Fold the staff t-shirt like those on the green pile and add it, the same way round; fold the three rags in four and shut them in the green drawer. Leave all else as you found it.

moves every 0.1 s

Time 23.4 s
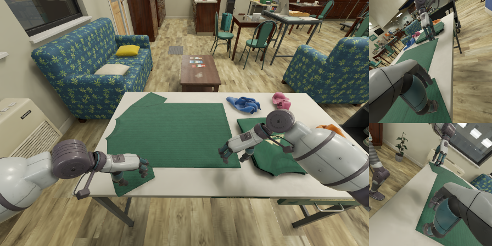C545 R551647340500600500400500501050t522523653i530593655m506593654e641610253 L443648318500600500416500446050t521477653i530407654m506407654e332584235 E500545

R500502500 L500503500
R499505500 L500506500
R497509500500499501500 L500508500500500499500
R497510501 L500509500
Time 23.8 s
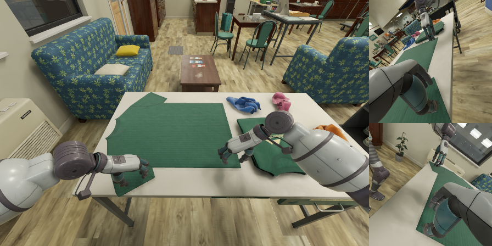C545 R551649340499600500400499501050t522523653i530593655m506593654e640611253 L443650318500600500416501446050t521477653i530407654m506407654e332585235 E500545

R497510500500500501500 L500510499501501499500
R498508500 L500509499
R499507500 L499507500
R499505500 L500504500
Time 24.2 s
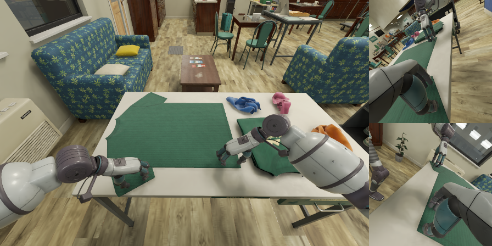C545 R550653340498600500400498501050t522523653i530593655m506593654e639612253 L443653317501600501415502447050t521477653i530407654m506407654e332586234 E500545

R499503500500500501500 L500502500
hold
hold
hold
L500501500
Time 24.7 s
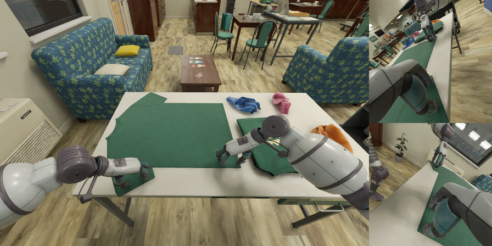C545 R549654340498600500400498501050t522523653i530593655m506593654e639613252 L443654317501600501415502447050t521477653i530407654m506407654e332586234 E500545

R501501500 L500502500
R501503500 L500503500
R500503500 L500503500
R499503500 L500503500
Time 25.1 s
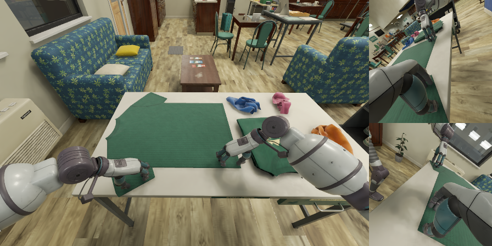C545 R549655340498600500400498501050t522523653i530593655m506593654e639613252 L443655317501600501415502447050t521477653i530407654m506407654e332587234 E500545

R500503500 L500503500
R500503500 L500503500
R500503500 L500503500
L500503500
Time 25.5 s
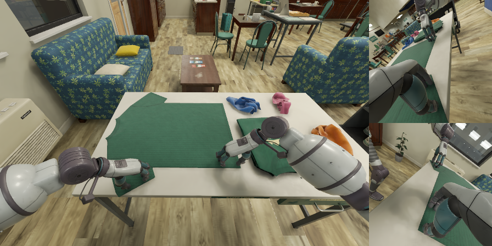C545 R549655341498600500400498501050t521523653i530593655m506593654e639613252 L443656318501600501415502447050t521477653i530407654m506407654e333587234 E500545

L500504500
L500504500500500499500
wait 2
Rt500501500i500498500m500499500 Lt500499500i500501500m500501500
Rt500505500i500495500m500495500 L500503500t500496500i500504500m500504500
hold
Ri500495500m500495500 Li500504500m500504500
